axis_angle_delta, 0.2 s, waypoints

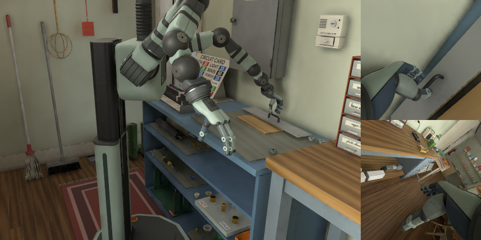R 343 -538 247, 0 0 -100, 77 -64 0, 81, tips 13 -10 103, 18 89 104, 3 90 105, -11 90 102. L 665 312 70, 0 0 -100, -89 -46 0, 30, tips 12 -18 105, 18 -60 105, 3 -60 105, -11 -61 102. Base. Camera 321 -1267 566, -9 94 -33, 100 10 1

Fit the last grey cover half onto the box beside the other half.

right position: 0.0 0.0 0.0
left position: 0.1 0.0 -0.8; rotation: 0.08 0.11 -0.99 0.3; gripper: 2.3; thumb: 0.0 -0.4 0.0; index: 0.0 0.4 0.0; middle: 0.0 0.4 0.0; ring: 0.0 0.5 0.0
base: 0.0 0.0 0.0
